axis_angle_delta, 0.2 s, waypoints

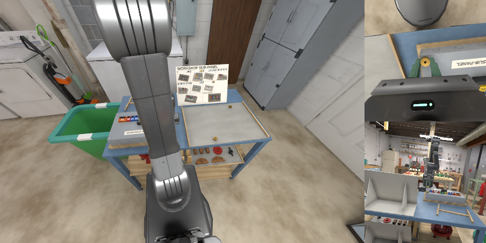R 365 -25 97, 1 0 -100, 9 100 0, 24. Camera -91 -15 667, 66 -12 -74, -18 -98 0

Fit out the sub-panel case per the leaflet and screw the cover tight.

position: -0.1 0.1 0.0; rotation: 0.00 0.02 -1.00 28.0; gripper: 1.4
